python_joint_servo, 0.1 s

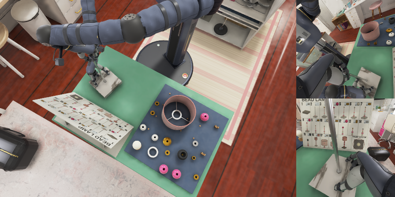R joints 55 24 -95 74 38 -15 77, 553 35 42, -12 57 -81, 97 23 1, 57, tips 20 -3 125, 17 94 127, 6 43 72, -10 41 64, -21 39 58. L joints 96 -3 -112 42 123 -115 -158, 549 58 303, 0 1 -100, 93 -37 0, 0, tips 14 -35 124, 18 -50 122, 6 -44 73, -10 -40 64, -21 -39 57. Torso joints 741. Base. Camera 602 554 1081, -18 -24 -95, -80 60 0
right.servo_j([0.953, 0.411, -1.661, 1.293, 0.669, -0.267, 1.344])
right.gripper.move(0.057)
right.move_thumb(0.020, -0.003, 0.125)
right.move_index(0.017, 0.094, 0.127)
right.move_middle(0.006, 0.043, 0.072)
right.move_ring(-0.010, 0.041, 0.064)
right.move_little(-0.021, 0.039, 0.058)
left.servo_j([1.677, -0.046, -1.953, 0.727, 2.154, -2.010, -2.760])
left.gripper.move(0.000)
left.move_thumb(0.014, -0.035, 0.124)
left.move_index(0.018, -0.050, 0.122)
left.move_middle(0.006, -0.044, 0.073)
left.move_ring(-0.010, -0.040, 0.064)
left.move_little(-0.021, -0.039, 0.057)
torso.move(0.741)
base.move(0.000, 0.000, 0.000)

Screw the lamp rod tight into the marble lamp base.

right.servo_j([0.944, 0.400, -1.672, 1.269, 0.671, -0.264, 1.341])
right.gripper.move(0.056)
right.move_thumb(0.015, -0.002, 0.125)
right.move_index(0.015, 0.095, 0.126)
left.servo_j([1.670, -0.055, -1.946, 0.706, 2.167, -2.012, -2.741])
left.gripper.move(0.009)
left.move_thumb(0.015, -0.031, 0.124)
left.move_index(0.014, -0.066, 0.126)
left.move_middle(0.006, -0.044, 0.074)
left.move_ring(-0.010, -0.040, 0.066)
left.move_little(-0.021, -0.039, 0.060)
